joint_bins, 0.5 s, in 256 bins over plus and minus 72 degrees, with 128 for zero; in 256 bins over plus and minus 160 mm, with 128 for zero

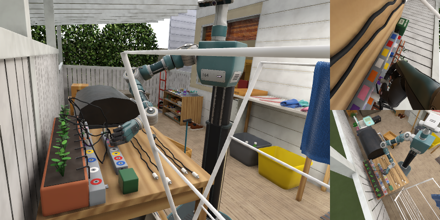R joints 53 48 -99 106 -23 -71 32, 558 -214 53, 60 -70 -38, 74 67 -7, 2, tips 17 34 107, 18 57 109, 6 45 63, -10 43 56, -22 42 50. Torso joints 811. Base. Camera 1053 484 421, -76 -61 -25, -64 77 6

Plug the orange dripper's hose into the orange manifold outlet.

127 129 129 128 130 131 130 0 129 134 124 129 123 124 128 128 128 128 128 128 128 128 128 128 128 128 128
